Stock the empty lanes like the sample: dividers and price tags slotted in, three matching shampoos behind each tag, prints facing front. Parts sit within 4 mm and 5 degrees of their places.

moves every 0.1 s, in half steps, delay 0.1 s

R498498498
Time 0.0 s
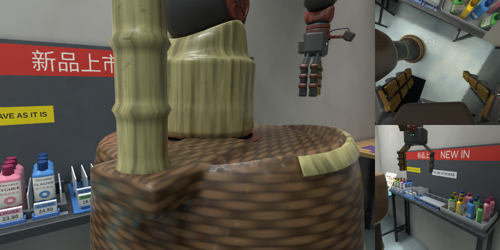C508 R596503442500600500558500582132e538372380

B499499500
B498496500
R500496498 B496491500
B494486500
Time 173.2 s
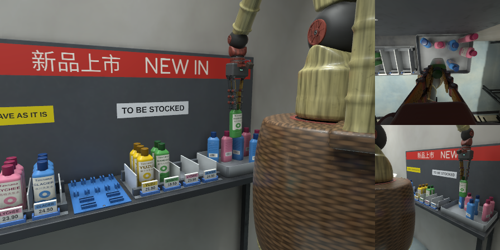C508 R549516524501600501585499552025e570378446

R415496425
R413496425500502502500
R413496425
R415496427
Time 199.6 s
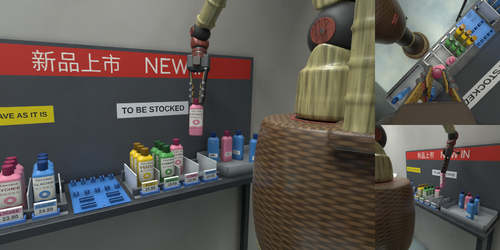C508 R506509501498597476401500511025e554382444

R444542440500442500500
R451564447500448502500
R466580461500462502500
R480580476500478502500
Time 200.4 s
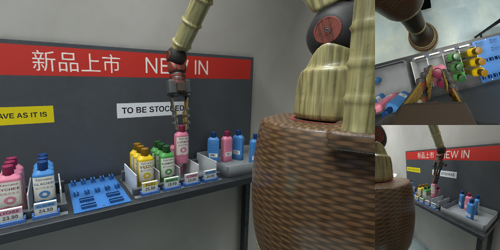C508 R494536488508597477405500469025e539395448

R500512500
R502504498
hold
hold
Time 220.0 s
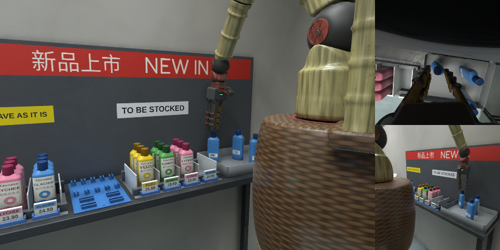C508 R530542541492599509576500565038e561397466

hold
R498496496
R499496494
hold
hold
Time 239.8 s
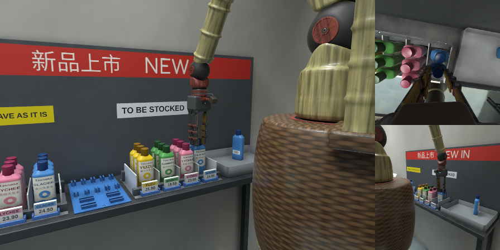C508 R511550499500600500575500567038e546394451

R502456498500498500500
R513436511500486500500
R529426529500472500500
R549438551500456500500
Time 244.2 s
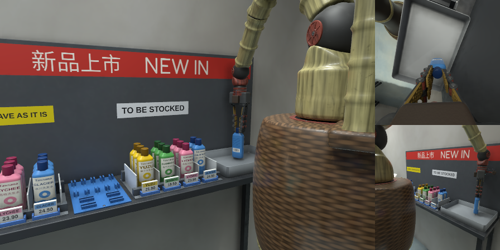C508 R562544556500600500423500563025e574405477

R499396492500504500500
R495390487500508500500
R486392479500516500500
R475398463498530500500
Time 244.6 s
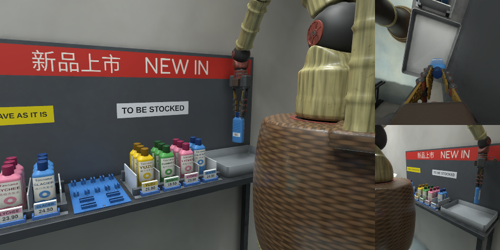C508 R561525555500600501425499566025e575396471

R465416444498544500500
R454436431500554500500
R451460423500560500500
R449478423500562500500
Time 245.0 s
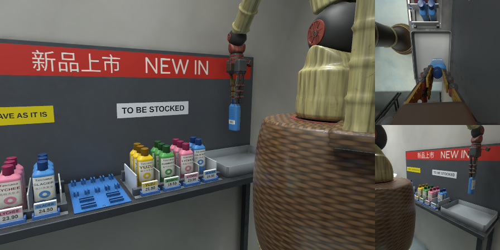C508 R553510543500600501451499587025e573384458

R449492423498562502500
R449498423498562502500
R451498423498562500500
R449496421500562500500
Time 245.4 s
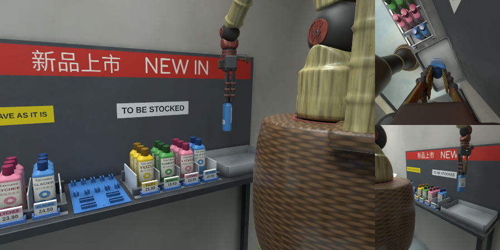C508 R543509527500600501494499600025e570378447

R449496421500562502500
R449494421500562502500
R451496423498562502500
R451498423498562502500
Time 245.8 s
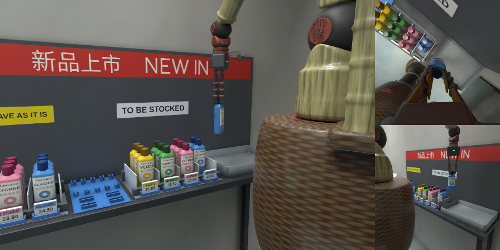C508 R532509511500600501538499592025e567375437

R451504423498562500500
R449510423500562500500
R453530429500556502500
R462556438500548502500
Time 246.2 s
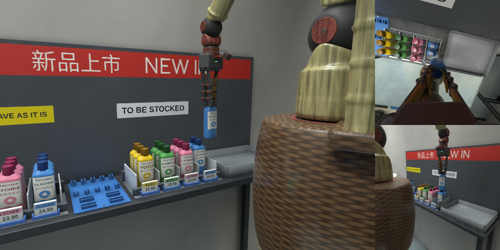C508 R521511496501600501575499567025e564373430

R476576457498534502500
R490584481498518502500
R500580496
R504566500
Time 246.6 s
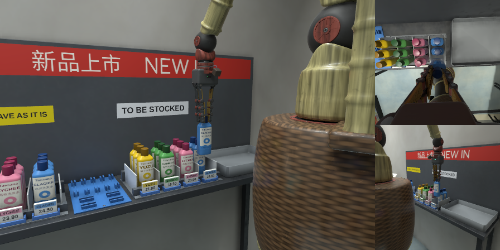C508 R516530489500600500587500550025e556380435

R504550498
R504534496
R502520496
R500506498
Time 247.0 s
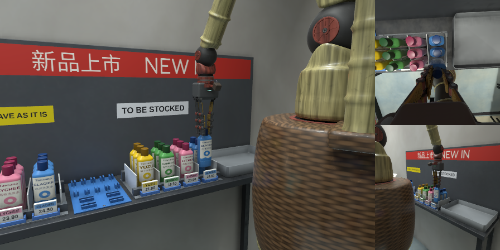C508 R517539489500600500587500550025e553384440

hold
hold
hold
R502510502500498500500
R499522506
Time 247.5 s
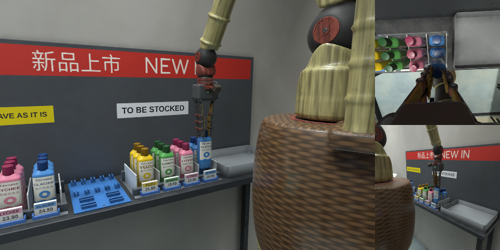C508 R517540489500600500586500550025e553385440

R499532506
R500534504
R502530500502500500500
R502522498
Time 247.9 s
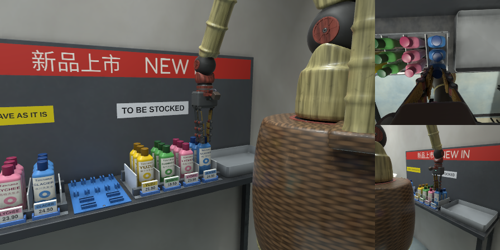C508 R516548490500600500586500551025e550390445

R502514496
R502510496
hold
hold
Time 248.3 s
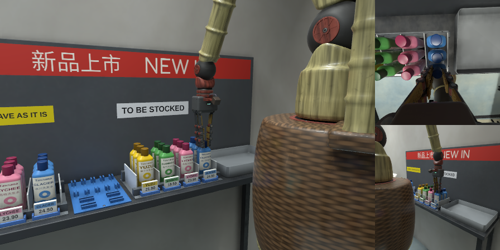C508 R516550490500600500586500551025e549391446

R500496496
R501494494
R501498494
R502500496
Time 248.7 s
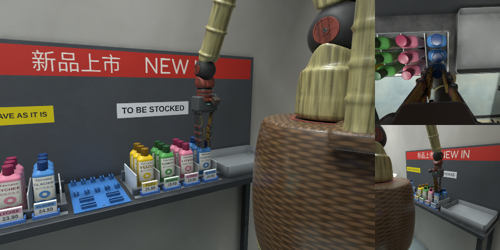C508 R516550490500600500586500551025e549391446

R502500496
hold
hold
R502496498
hold
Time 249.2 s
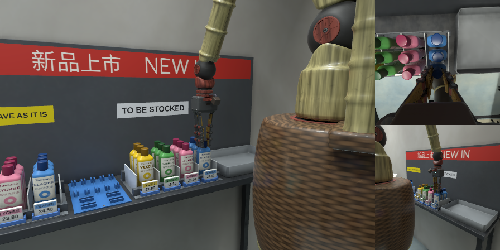C508 R516550490500600501586500551025e549391446

hold
hold
R500498498500500500516
hold
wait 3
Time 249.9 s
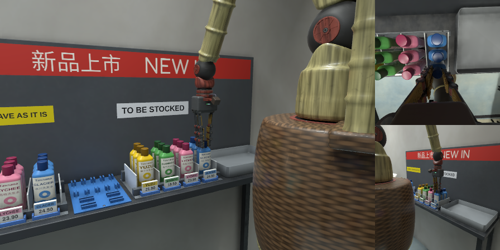C508 R516550490500600500586500551028e548391446

R502496498
hold
hold
R502488498
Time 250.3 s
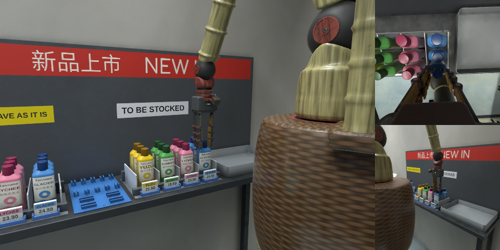C508 R516550490500600500586500551041e549391446

R502468498
R506444497
R517420494
R535412491
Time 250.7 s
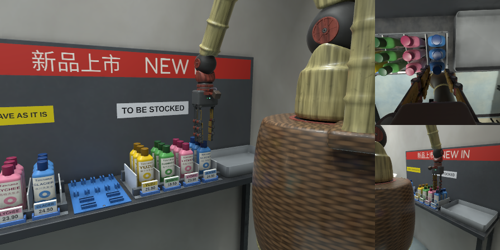C508 R518540489500600501586500551041e553385440

R566426484
R588448480
R590468481
R578480483
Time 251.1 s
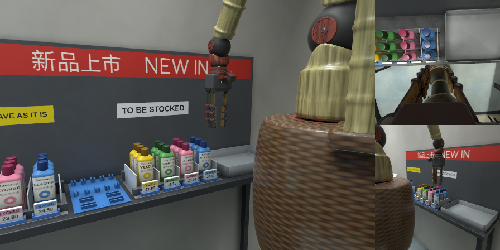C508 R531529486499600501586500551041e563377433

R557488487
R537492492
R517496494
hold
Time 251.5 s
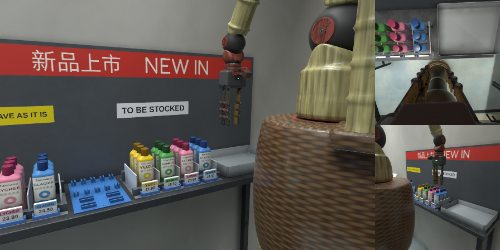C508 R542527484500600500586500551041e570374428

hold
hold
hold
hold
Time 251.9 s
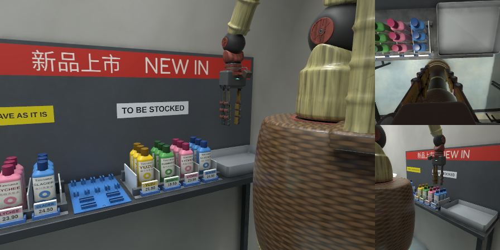C508 R542527484500600500586500551041e570374428

hold
hold
hold
hold
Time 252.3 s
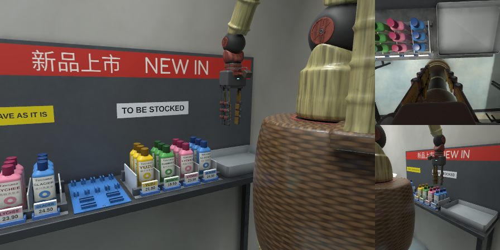C508 R542527484500600500586500551041e570374428

hold
hold
hold
hold
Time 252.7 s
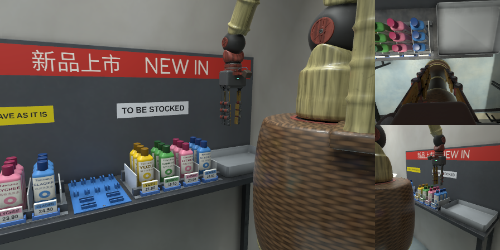C508 R542527484500600500586500551041e570374428

done
